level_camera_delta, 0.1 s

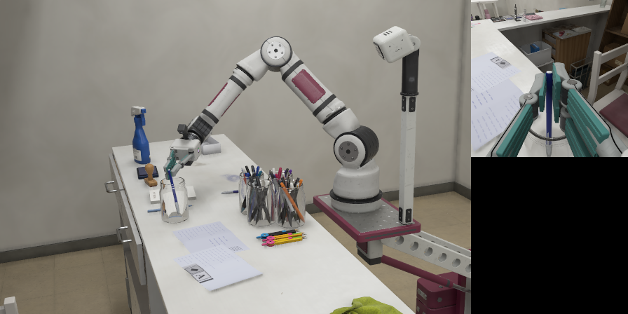R -217 571 1741, -30 25 -92, -95 0 31, 7. Camera 727, -1 30 96, 100 5 0

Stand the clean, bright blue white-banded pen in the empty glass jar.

R500511501500500500493
